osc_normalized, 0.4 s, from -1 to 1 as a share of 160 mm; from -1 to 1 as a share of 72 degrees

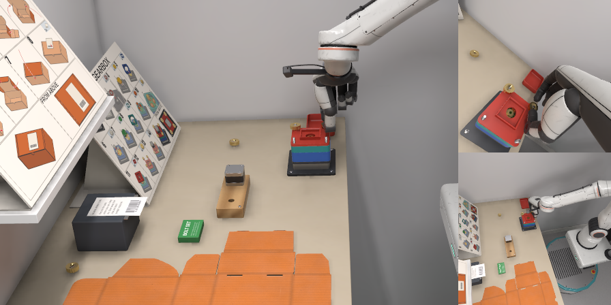R 432 -285 881, -1 -4 -100, 8 -100 4, 10, tips 25 44 155, 25 90 157, 9 61 105, -14 57 93, -31 55 84. Base. Camera 423 1434 1677, 13 -89 -44, -99 -11 -9

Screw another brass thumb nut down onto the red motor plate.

[0.008, -0.002, -0.008, -0.002, -0.002, 0.204, 0.91, 0.004, -0.001, -0.006, 0.000, -0.013, -0.010, 0.000, -0.001, -0.021, 0.001, 0.006, -0.018, 0.004, 0.007, -0.013, 0.000, 0.000, 0.000]
